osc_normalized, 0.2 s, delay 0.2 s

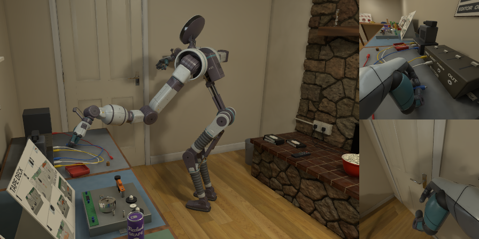R 605 -398 1114, 14 56 -82, 96 -26 -1, 14, tips 24 35 133, 26 83 135, 9 55 93. L 572 940 790, 44 37 -82, 65 -76 1, 0, tips 24 -42 133, 28 -69 136, 9 -54 84. Base. Camera -670 2229 1446, 36 -89 -28, -93 -38 1

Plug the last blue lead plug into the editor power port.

[0.000, 0.000, 0.000, 0.000, 0.000, 0.000, 0.77, 0.000, 0.000, 0.000, 0.000, 0.000, 0.000, 0.000, 0.000, 0.000, 0.001, 0.004, 0.071, 0.000, 0.000, 0.000, 1.00, 0.000, 0.000, 0.000, 0.000, 0.000, 0.000, 0.000, 0.000, 0.000, 0.000, 0.000, 0.000]
